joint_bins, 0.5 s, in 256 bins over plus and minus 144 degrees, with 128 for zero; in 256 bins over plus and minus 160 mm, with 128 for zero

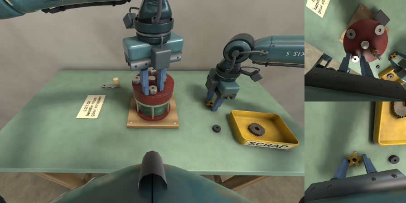R joints 114 50 -117 109 -78 78 -39, 437 -227 12, 0 0 -100, -100 -6 0, 44. L joints 115 16 -88 101 -65 94 -70, 360 -2 153, 0 0 -100, 39 -92 0, 30. Torso joints 247. Base. Head 0 46. Camera 110 0 357, 70 0 -72, 0 -100 0

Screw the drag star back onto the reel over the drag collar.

133 128 132 126 133 136 107 79 135 128 120 128 134 121 181 70 129 128 128 128 128 128
